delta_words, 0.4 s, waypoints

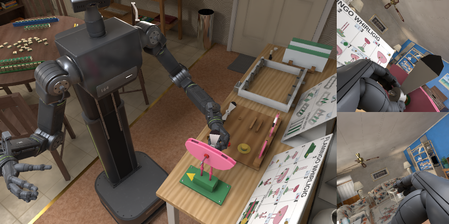R -375 597 365, 97 24 -1, 8 -35 -93, 81, tips 13 -10 103, 18 89 104, 3 90 105, -11 90 102, -24 88 86. L 141 762 589, -57 0 -82, -82 5 57, 17, tips 13 -23 104, 20 -53 105, 5 -53 106, -9 -36 47, -18 -35 43. Base. Camera 981, -3 70 71, 100 4 0

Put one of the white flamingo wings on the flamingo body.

R right 0 tipaway 0 L open 6t500503500i500497500m500497500r500500500l500500500
